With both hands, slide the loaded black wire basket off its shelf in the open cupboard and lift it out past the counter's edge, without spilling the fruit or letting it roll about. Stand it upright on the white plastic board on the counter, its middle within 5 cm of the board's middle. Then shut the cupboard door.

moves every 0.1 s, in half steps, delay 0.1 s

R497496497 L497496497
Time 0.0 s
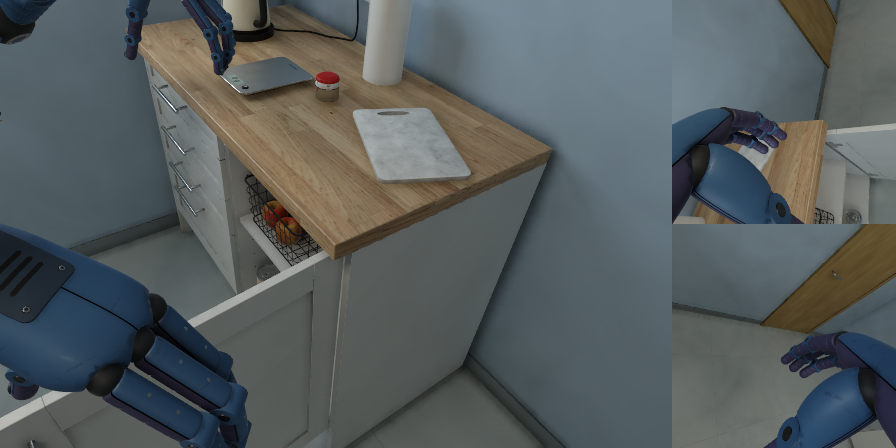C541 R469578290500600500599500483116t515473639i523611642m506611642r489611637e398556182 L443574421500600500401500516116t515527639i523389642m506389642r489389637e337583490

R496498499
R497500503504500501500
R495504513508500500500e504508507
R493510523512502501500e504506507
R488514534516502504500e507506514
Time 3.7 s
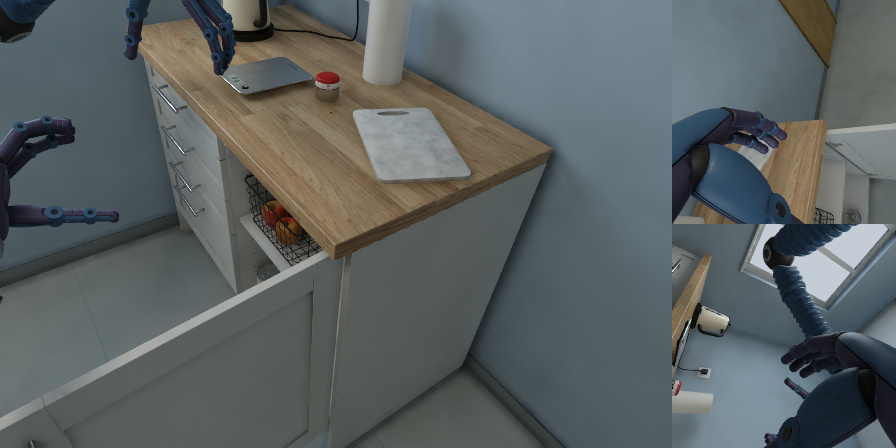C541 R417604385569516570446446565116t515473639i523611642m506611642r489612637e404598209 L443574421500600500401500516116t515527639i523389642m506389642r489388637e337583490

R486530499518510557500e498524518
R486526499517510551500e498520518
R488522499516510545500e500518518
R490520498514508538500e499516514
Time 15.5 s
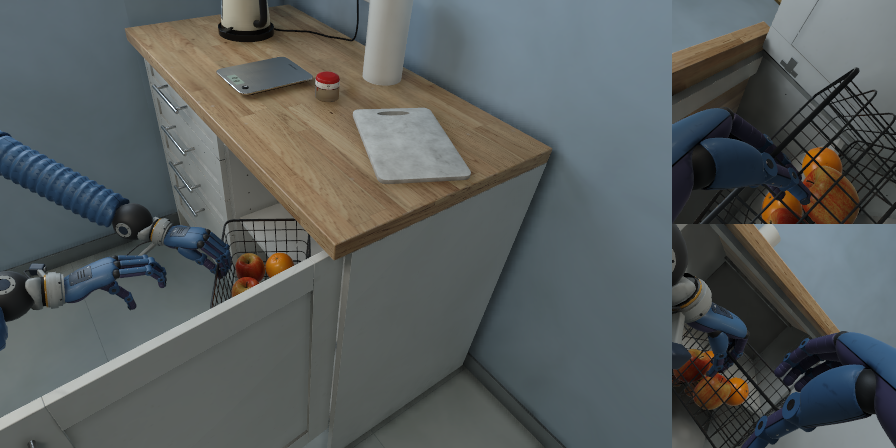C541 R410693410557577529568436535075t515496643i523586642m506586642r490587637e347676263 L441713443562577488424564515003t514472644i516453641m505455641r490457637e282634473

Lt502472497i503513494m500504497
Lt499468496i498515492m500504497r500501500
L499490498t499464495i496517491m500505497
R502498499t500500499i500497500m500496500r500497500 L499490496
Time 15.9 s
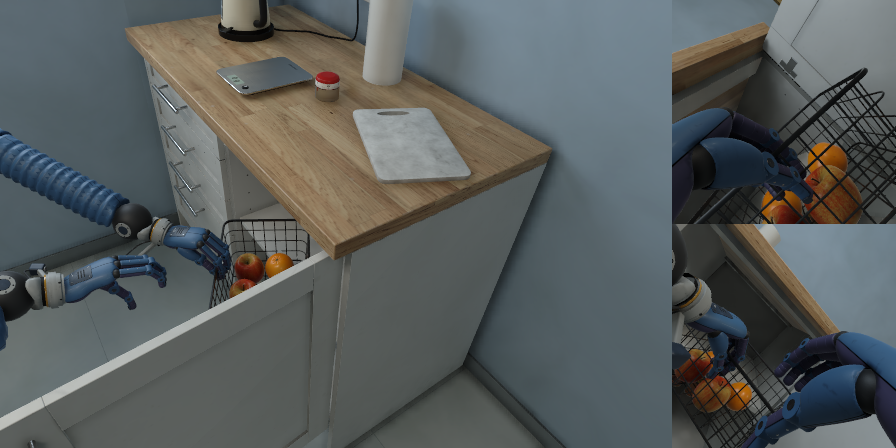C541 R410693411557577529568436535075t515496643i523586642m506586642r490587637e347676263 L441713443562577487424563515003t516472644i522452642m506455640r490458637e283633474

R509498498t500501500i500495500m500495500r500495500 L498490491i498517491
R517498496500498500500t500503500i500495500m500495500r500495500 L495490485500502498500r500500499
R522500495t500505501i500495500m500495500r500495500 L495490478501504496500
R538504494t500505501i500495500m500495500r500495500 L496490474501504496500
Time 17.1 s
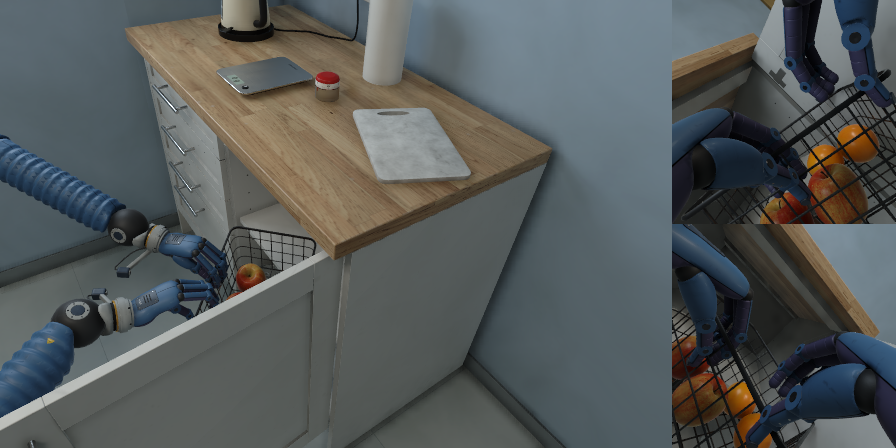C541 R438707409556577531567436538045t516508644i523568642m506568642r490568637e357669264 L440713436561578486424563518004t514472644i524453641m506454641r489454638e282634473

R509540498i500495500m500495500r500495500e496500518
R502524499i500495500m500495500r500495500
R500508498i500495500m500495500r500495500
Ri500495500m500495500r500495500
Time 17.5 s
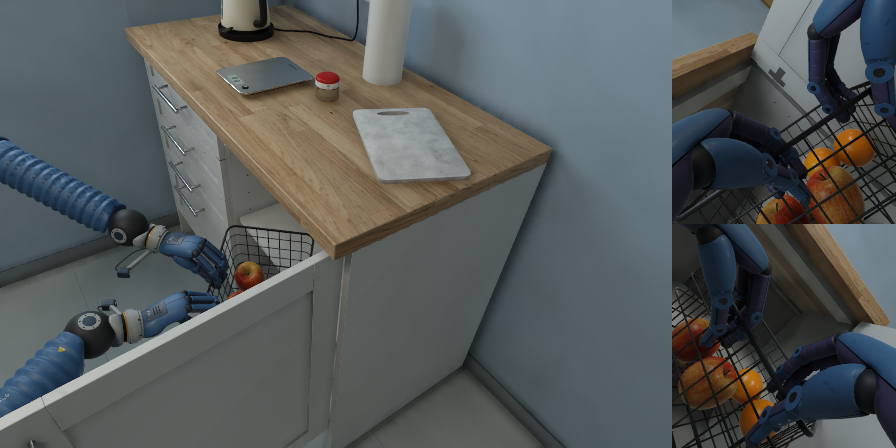C541 R440714409556577531567436538039t516507644i523561642m506561642r490562637e356669266 L440713436561578486424562518004t514473644i524453642m506455641r490455638e282635472

Rt499500500i500495500m500495500r500495500 Lt503464495i495516492r500504498
Ri500495500m500495500r500495500
Ri500495500m500495500r500495500
Ri500495500m500495500r500495500
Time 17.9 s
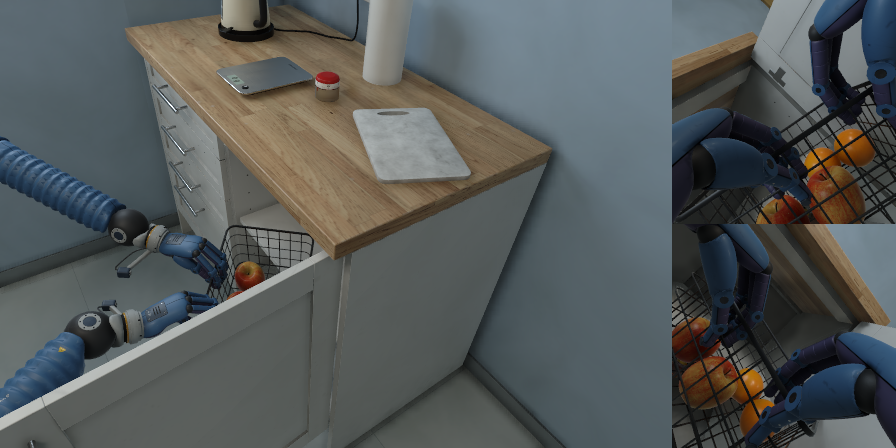C541 R440715409556577531567436538033t516507644i523555642m506554642r490555638e356669267 L440713436561578486424562518004t514473644i525453642m506455641r489456638e282636472

Rt499500500i500494500m500495500r500495500
Ri500494500m500495500r500495500
Ri500495500m500495500r500495500
Rt499508501i499497498m500499499r500495500
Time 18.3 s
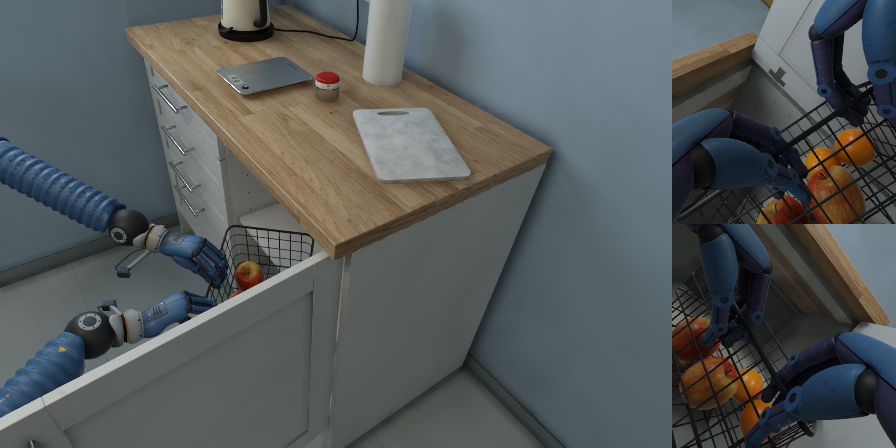C541 R440715409556577531567436538027t516506644i523547643m506548642r490549638e356669267 L440713436561578486424562518004t514473644i525453642m506455641r489456638e282636472

Ri499499498
Rt499509501i499498499m500500499r500496500
Rm500499500
Rm500498500
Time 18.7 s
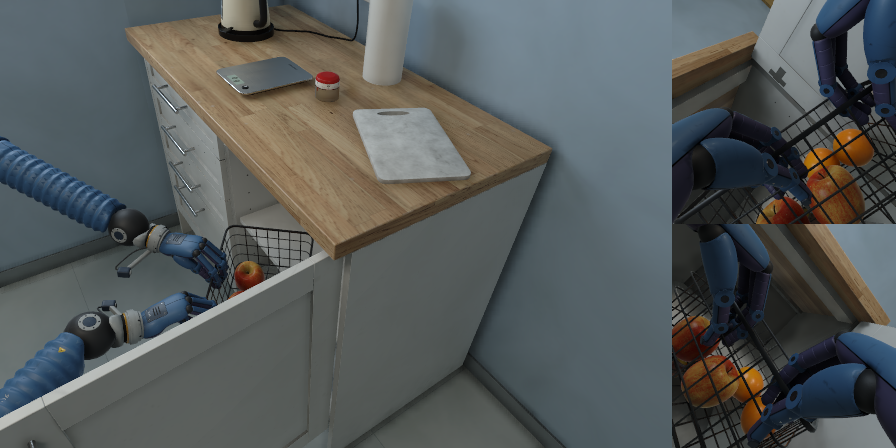C541 R440715409556577531567436538020t515511644i522544641m506547641r490543638e356669266 L440713436561578486424562518004t515473644i525453642m506455641r489456638e282636472

Lt504464495i494516491
hold
R498492501 L496488499
R497490503498498500500t500507501i500497499m500498500r500499500 L494486501495502495500
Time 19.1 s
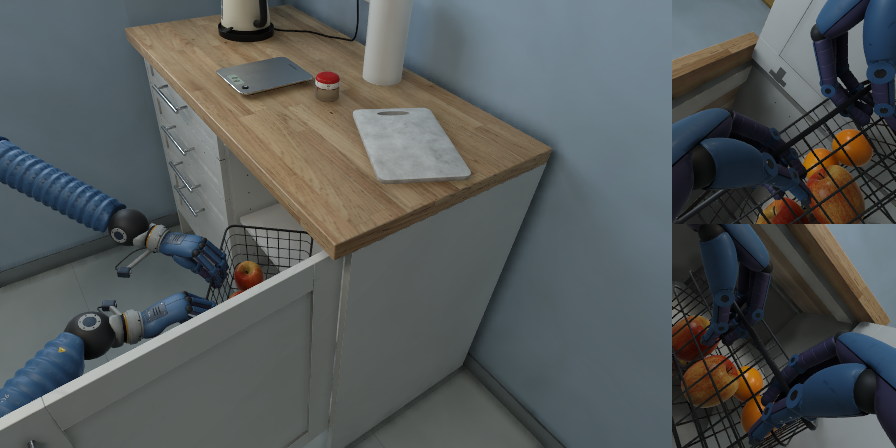C541 R440715409556577531567436538018t515512644i522544641m506545641r490542638e356669266 L440713436561578486424563518004t515473644i524453642m506455641r489456638e282635472

R497486505496498499500t500508501i500496499 L493484503493502494500
R495484505494500499500t500509501i500495498m500498499 L491484502491500494500
R490482506492500498500t500510501i499494498m500498499 L489482502491500494500
R487480505492498498500t500512501i498493497m500498499 L485480501491500494500
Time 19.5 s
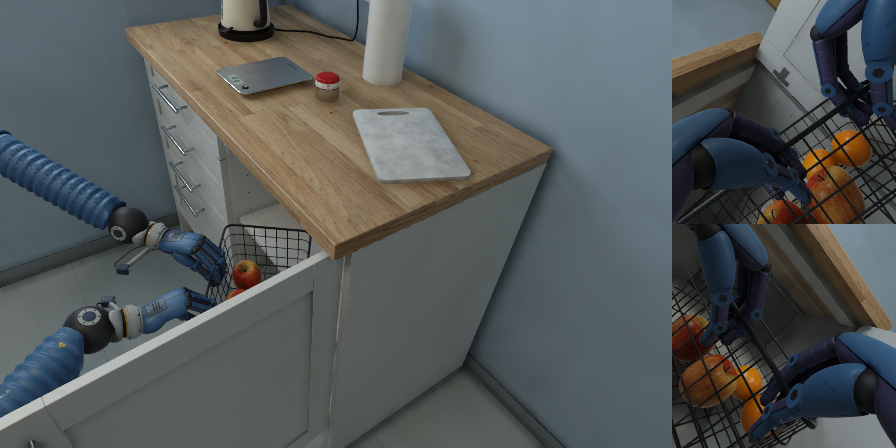C541 R439712410555579528567438541015t515513644i523543641m506543641r490541638e357668267 L438712437561577483424563515004t515473644i523453642m506455641r489456637e283631475

R483478504492498498500t500513501 L484478500491500494500
R479478501493498496500t500514501i498493497m500498500 L480480497489500493500
R475478500493498496500t500515501i498492497 L472472496489500493500
R472478496493498496500 L467472492491500494500
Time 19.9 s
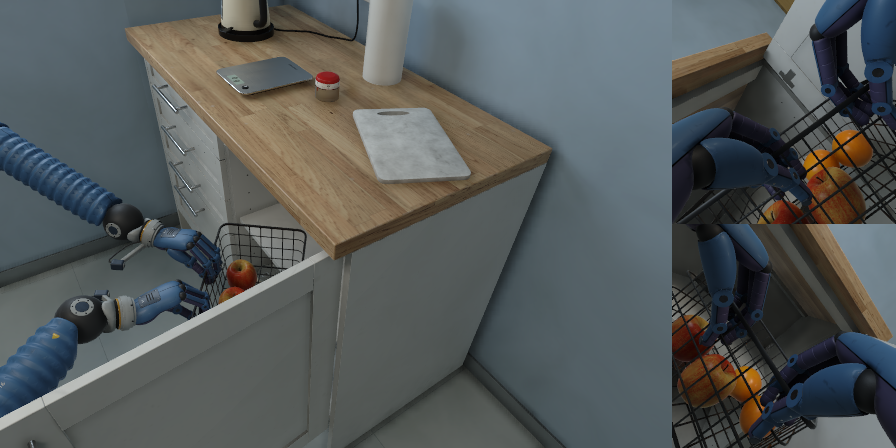C541 R436709410555580524567440544014t515514645i523544642m506541640r490541638e358668267 L435711438561577479424564512004t515473644i523453641m506455640r489457637e282627477

R467480490495498497500t500517501i498491496m500499499e501498494 L466474488492500492500
R466484488495498497500t500518501i497490495 L467480484492500492500
R470488487 L469482485
R474492490499496498500t501520501i497489495 L475484486496498493500
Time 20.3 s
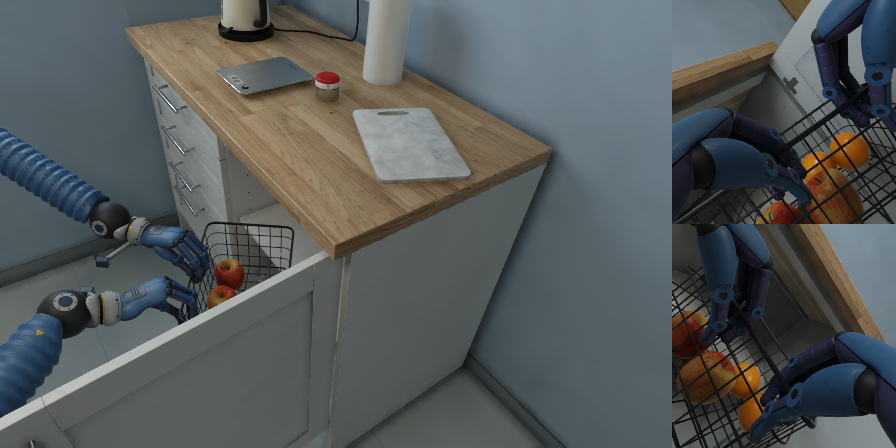C541 R429706408555581521567442547011t515515645i522543641m506540639r490541638e357669264 L428708435561575476424564508004t515473644i523453642m506456640r489457637e275623478

R480494489t501522500i497487494m500498499 L480484487
R485494493 L486486491
R491496496t501523500i497486493m500498499 L491488494
hold
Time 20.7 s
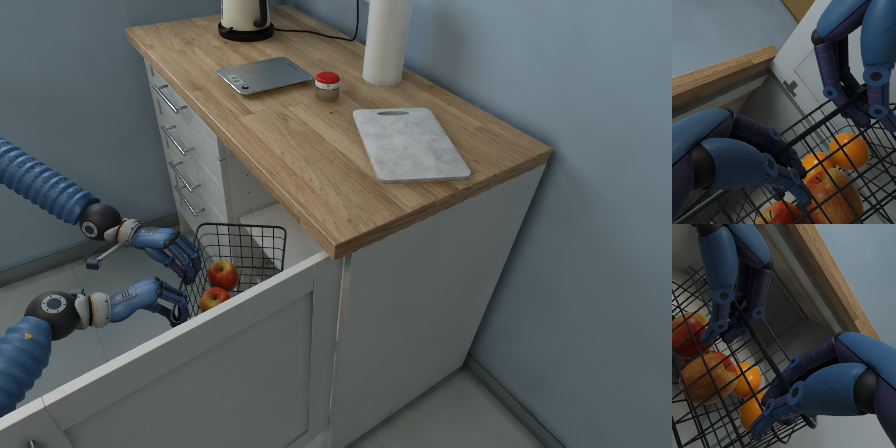C541 R427706406555581521567443548008t516518644i521544642m506538639r490541638e357670262 L425707434562575477424565507004t515473644i523453641m506456640r489457637e272625476

Rt501523500i497484492m500498500
Rt500524500
Rt500526500i496483491m500499499
R493496496501496496500 L496486493
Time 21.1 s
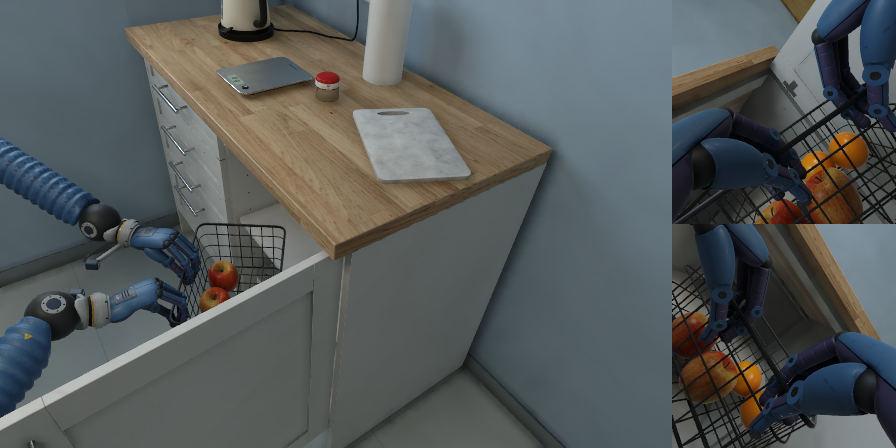C541 R427706406554581521567443547007t517517645i523543642m506536639r490541638e357670262 L425707434562575476424565507004t515473644i523453641m506456640r489457637e271625476

R490496490501494494500t499528499i495483491m500499499 L489486485499498496500e496510493
R490492479501492494500t501531499i496480490m499496499 L483486478499494494500t505463495r500501500e472534471
R488488473501490496500 L478482470499492494500e455550453
R482482469499488496500t499534498 L476474464497490493500e448552443
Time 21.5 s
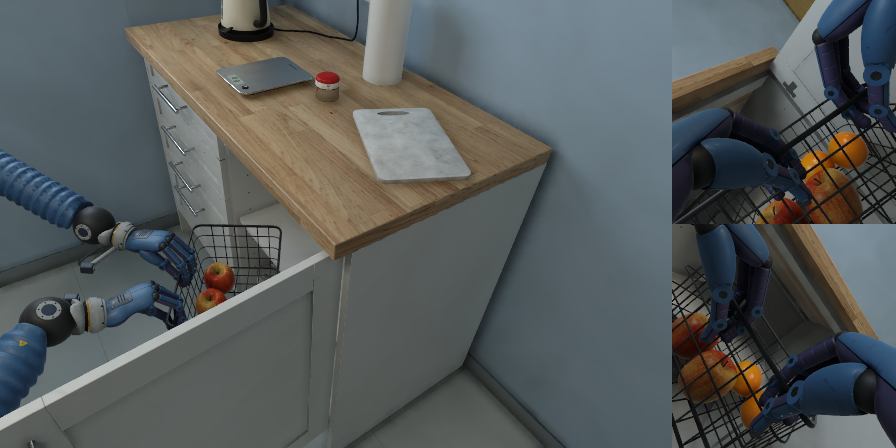C541 R425705403554581523565443550005t518518645i524542642m505534638r490541638e357670256 L422707430563575479424565505004t515473644i523453641m506456640r489457637e263633468

R482476469499486496500 L476468462497490495500
R482472469499486494500 L476466462497490495500
R484466472499488494500e522486460 L478460464497490495500
R484462474499488496500 L479454464497492495500e456568389
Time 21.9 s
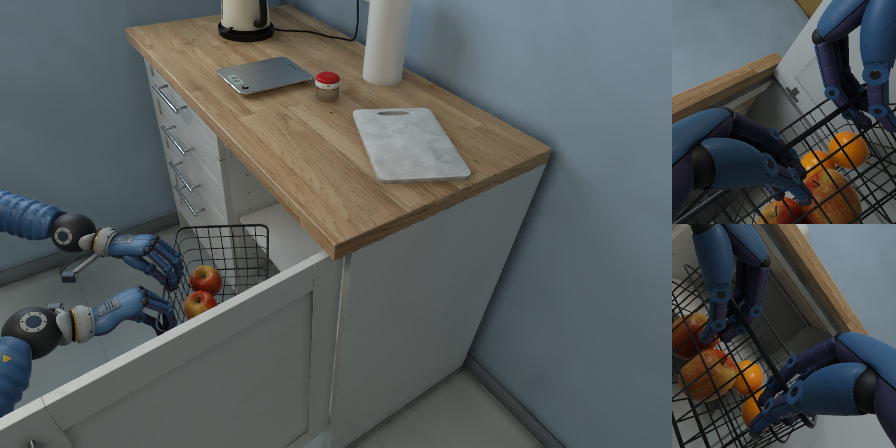C541 R422701397552582526562443554005t518518645i524542642m505534638r490541638e359669249 L418703424564574482424565499004t515473644i523453641m506456640r489457637e250647450

R485454474499488496500t497534498m501500500 L483448467499492496500e468548408
R482442473499488494500 L481432467499494496500e473544405
R480420473499488494500 L475414466497494495500e474544391
R477406476 L474398469497494495500e480532409
